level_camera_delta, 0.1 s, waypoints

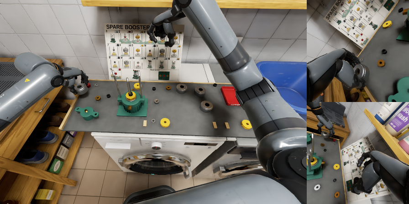R 33 270 515, 0 100 -1, -74 1 67, 20, tips 17 21 108, 26 71 109, 6 44 74, -13 40 66. L -356 453 453, -12 99 4, -32 0 -95, 50, tips 17 -12 124, 26 -79 124, 6 -79 125, -13 -40 61. Base. Head -12 52. Camera 546, 0 78 62, 100 0 0

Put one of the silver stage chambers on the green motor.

R501500500500500500499t500500500i500500500m500500499r500500499 L530432493500498500486t501489499i500506499m500505499r500499497 B500500500 E497499
